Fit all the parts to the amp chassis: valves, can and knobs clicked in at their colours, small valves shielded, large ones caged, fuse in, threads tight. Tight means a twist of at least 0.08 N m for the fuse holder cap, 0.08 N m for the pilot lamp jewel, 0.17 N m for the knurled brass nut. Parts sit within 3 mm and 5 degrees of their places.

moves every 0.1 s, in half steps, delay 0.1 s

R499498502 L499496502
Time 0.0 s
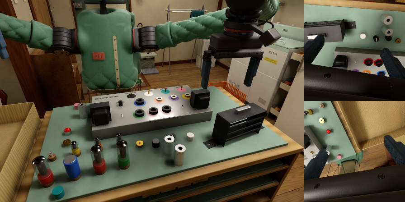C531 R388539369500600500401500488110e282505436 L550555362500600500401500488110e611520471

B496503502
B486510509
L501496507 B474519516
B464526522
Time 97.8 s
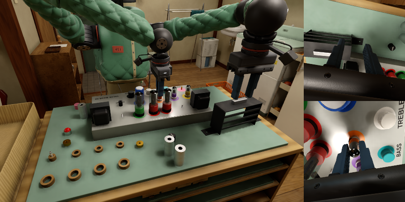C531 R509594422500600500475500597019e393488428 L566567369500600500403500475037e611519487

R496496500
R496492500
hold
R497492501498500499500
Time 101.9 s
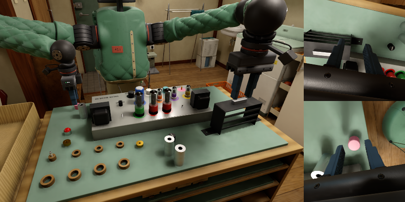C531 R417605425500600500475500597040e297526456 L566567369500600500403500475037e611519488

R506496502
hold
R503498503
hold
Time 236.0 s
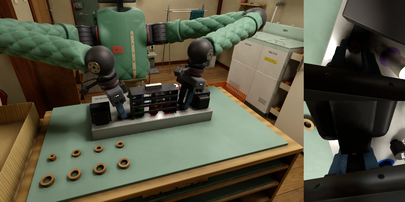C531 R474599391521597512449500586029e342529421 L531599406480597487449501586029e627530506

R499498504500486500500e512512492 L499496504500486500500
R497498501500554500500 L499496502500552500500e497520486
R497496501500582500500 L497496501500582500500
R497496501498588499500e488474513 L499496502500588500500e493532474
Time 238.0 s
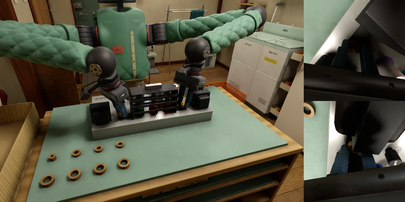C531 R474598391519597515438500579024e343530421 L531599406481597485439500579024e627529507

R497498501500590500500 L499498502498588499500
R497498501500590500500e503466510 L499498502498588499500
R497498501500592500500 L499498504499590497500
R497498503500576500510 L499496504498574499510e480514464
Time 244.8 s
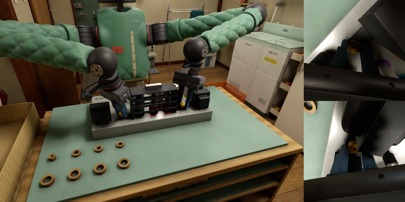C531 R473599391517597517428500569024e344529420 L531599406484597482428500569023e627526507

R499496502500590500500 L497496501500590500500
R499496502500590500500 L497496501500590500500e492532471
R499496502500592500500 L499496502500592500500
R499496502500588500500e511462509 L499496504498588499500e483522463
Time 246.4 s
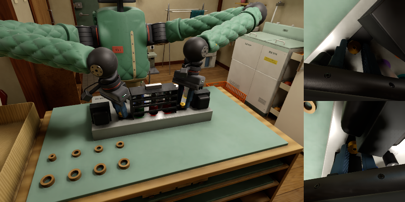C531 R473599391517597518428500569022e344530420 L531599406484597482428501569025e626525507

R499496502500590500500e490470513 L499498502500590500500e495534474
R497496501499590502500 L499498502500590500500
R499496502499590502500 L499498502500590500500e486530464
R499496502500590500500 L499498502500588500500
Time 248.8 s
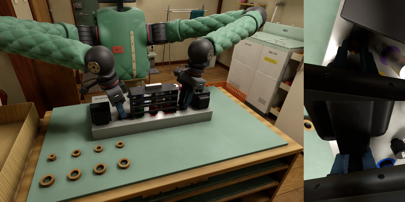C531 R474599391523597508466500594023e341525423 L531599406477597492467500594023e627530505

R499496502500590500500 L499496504498588499500
R499496504500578500510 L499496504498578499510e481520462
R499496504500516500505 L499496502500516500506
R499496504500448500500e503530486 L499496502500448500500e503494508
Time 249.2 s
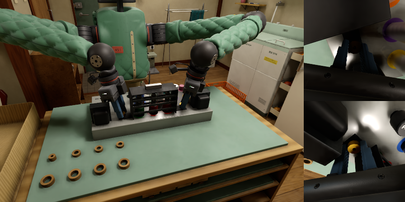C531 R474599391523597493530500596029e341516426 L531599406477597507530501595023e625534500

R497498503500416500500 L499496502500416500500
R497496501500412500500 L497496501499412502500e506482517
R499500502500412500500 L498498499499410502500
R501498503500412500500e527538476 L500496500500412500500
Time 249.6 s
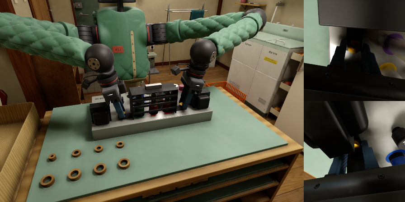C531 R473598391524597505479500598028e341523424 L531599407476597495480500598029e627530505

R499498504500410500500 L499498502500410500500
R499496504500422500485 L499496502500422500485e491474496
R499498502500486500500 L499496502500484500500
R499496502500554500500e496488505 L499496502500552500500
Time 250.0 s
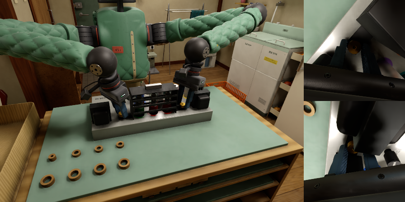C531 R473599391516597518425500567028e345529420 L531599406484597481425500567029e626525507

R497496501500582500500 L499498504500584500500
R497496501500588500500 L499498502500590500500e495534474
R497496501500590500500 L499498502500588500500
R497496501500590500500e506462511 L497498501499590497500e484526464
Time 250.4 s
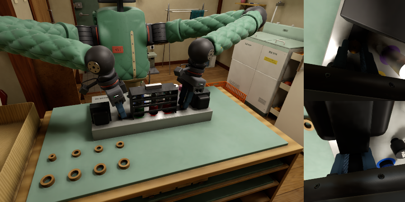C531 R474599391523597508467500594023e341524423 L531599406477597492467500594023e627529505

R497496501499590502500 L499498504498590499500
R497496503499578502510 L499498504498576499510e481520462
R499496504500514500506 L499498504500514500507
R498496506500448500500 L499498502500448500500e503494508
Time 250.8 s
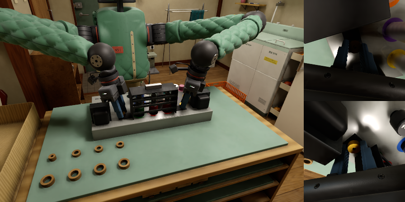C531 R474599390523597493530500595023e342515426 L531599406477597507530500596022e625534500

R499496504500418500500 L499498502500418500500
R499498502500412500500e513546479 L497496501498412499500e506482513
R499500502500412500500 L498498499500410500500
R499498502500412500500 L500496500499412502500e496478505
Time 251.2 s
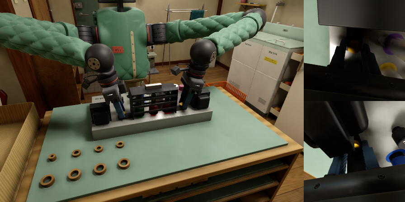C531 R474598391523597505480500598029e341522424 L531599407477597494479501598030e627530504

R497498501500410500500 L500498500500412500500
R499496504500424500484e532528479 L499496502500424500484e489474496
R499498504500486500500 L497496503500486500500
R499496502500552500500e493488506 L499496504500554500500
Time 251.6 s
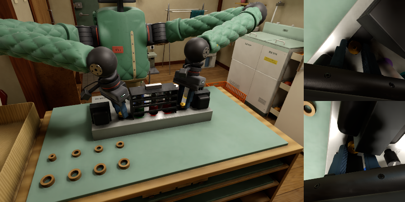C531 R473599391516597518425500567029e345529420 L531599406484597481425500566028e626524507

R499496502500584500500 L499496502500584500500
R497496501500590500500 L499496502500588500500e495534474
R497496501500590500500 L499496502500588500500
R497496501500590500500e504462510 L499496502498590499500e486528464
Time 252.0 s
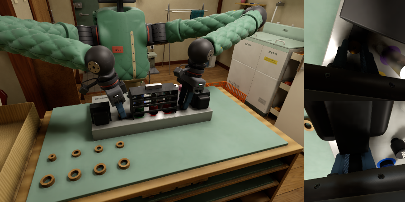C531 R474599391523597508467500594022e341524423 L531599406477597492467500594024e627529505

R499496502500590500500 L499496502498590499500
R499496504499578502510 L499496502498576499510e481520462
R499496504500514500507 L499496502500512500505
R499496504500448500500e501532487 L499496502500446500500e503494508
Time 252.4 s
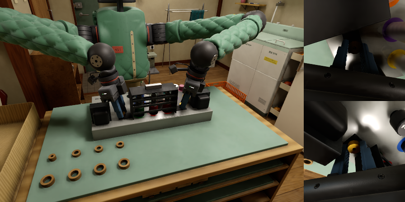C531 R474599390523597493530500595022e342515426 L531599407477597507531500595024e624533500

R499496504500418500500 L499496502498418499500
R499498504500412500500 L499496502498412499500e506482517
R499500502500412500500 L500498500500412500500
R499498502500412500500e525540476 L500496500499410502500e497476507
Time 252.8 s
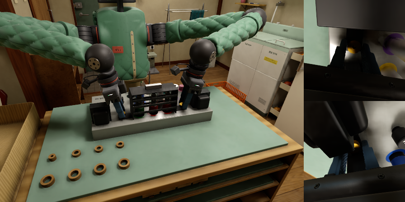C531 R473598391523597505480500598029e341522424 L531599407477597494480501598029e626530504

R499498502500412500500 L500496500499412502500
R499496504500422500485e532528479 L499496502500424500485e490476494
R499498502500486500500 L499498504500486500500
R499496502500552500500 L499496504500550500500e499522487
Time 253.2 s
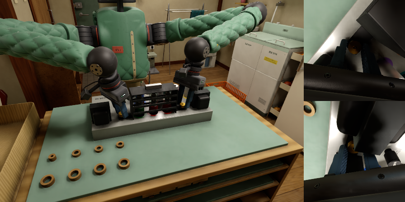C531 R473599391516597518426500567029e345528420 L531599406484597481426501567029e626524507

R497498501500582500500e487478512 L499498502500582500500
R497498501500590500500 L499498502500590500500
R497498501500590500500 L499498502500588500500e491534468
R497498501500592500500 L499498502501588498500
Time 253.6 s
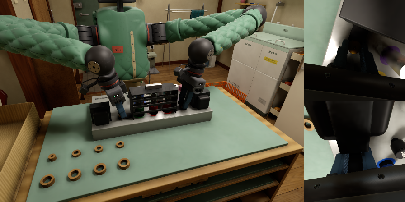C531 R474599391523597508467500594024e342523423 L531599406477597491467501595023e627529505

R497498501500590500500e513458510 L499498502499588497500e482526460
R497498503499584502500 L499498502498584499500
R499496504499552502500 L501498503500550500500
hold
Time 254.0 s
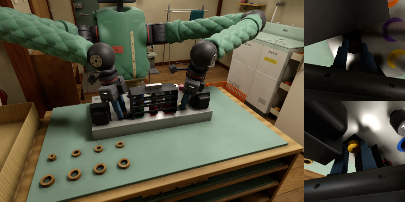C531 R474599390523597492531500595024e342514426 L531599407477597507532500595023e624533500

hold
hold
R498496506500464500510 L499498504498462499510e499494502
R498496506500426500505 L499498502498426499507
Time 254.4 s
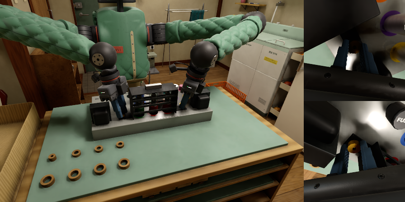C531 R474599390522597491539500592024e343513426 L531599406478597509539500592023e624534499

R499496504500412500500 L499498502500412500500e508486518
R499500502500412500500 L500496500499410502500
R499500502500412500500e518544477 L500496500499412502500e500476511
R499498502500410500500 L499498502500412500500
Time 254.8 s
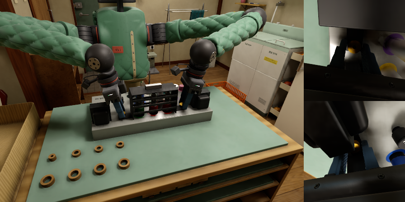C531 R474598391523597505480500598029e341522424 L531599406476597494480501598030e627530504

R499496502500412500500e531534476 L499494502500412500500
R497498503501424498485 L499496502500424500484
R499498502500486500500 L499498502500486500500e495498491
R499498502500554500500 L497496501500554500500
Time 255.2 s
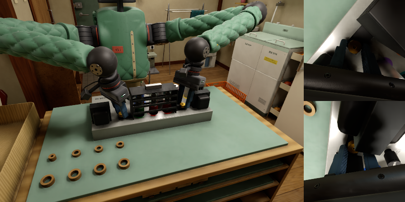C531 R473598391516597518425500566023e345528420 L531599406484597481425501566030e626523507

R499498502500584500500e488476513 L497496503500582500500e499536480
R499498502500588500500 L497496501500588500500
R499498502500590500500 L497496501500590500500e491532468
R499498502499590502500 L499496502498590499500
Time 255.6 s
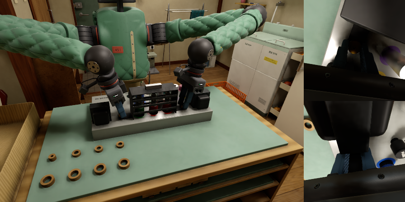C531 R473598391523597508467500594022e341523423 L531599406478597492467500594023e626529505

R499498502499590502500e514460508 L499496504498590499500e483524463
R499498502500576500510 L499496504500576500510
R499498504500514500507 L497496503500512500506
R499498504500448500500e503532486 L497496503499446502500e505494509
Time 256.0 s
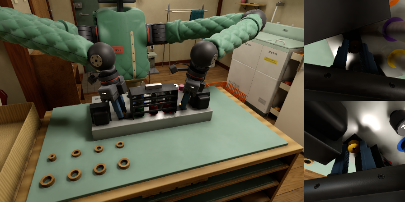C531 R473598390523597493530500595022e342514426 L531599406477597507531500595023e624533500

R499498504500418500500 L499496502499418502500
R499498504500412500500 L500496500500412500500e505482515
R499498502500412500500 L500498500500414500500
R500496500500412500500e525540476 L499498502500412500500e495474507
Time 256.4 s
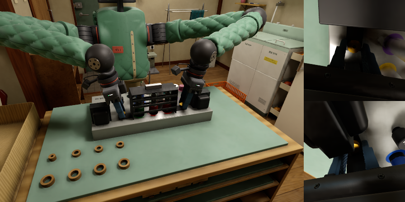C531 R473599391523597505480500598029e341521424 L531599407476597495479500598029e626529505

R499498502500412500500 L499498502500412500500
R499496504500424500485e530530478 L500496500500424500485
R499498504500484500500 L499496502500486500500
R499498502500552500500e496488505 L497496501500552500500e499522487
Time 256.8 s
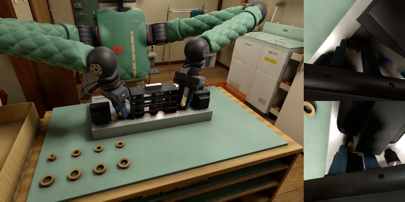C531 R473599391516597518426500567024e345528420 L531599406484597482426500567028e626523507

R499498502500584500500 L497496501500582500500
R499498502500588500500e490474513 L497496501498588499500e497536475
R499498502500590500500 L497496501498590499500
R499498502500592500500 L499496502500592500500e488530465
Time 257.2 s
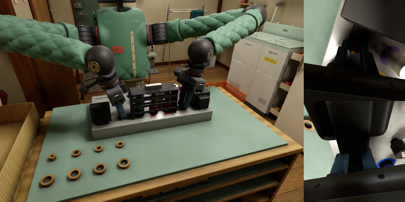C531 R473599391522597508467500594024e342523423 L531599406478597492467500594024e626528505

R499496502500590500500 L499496504500590500500
R499496502500578500510e519464506 L499496504500576500510e483520463
R499496504500516500505 L499496504500514500506
R499496504500448500500 L499496502499448502500e503494508
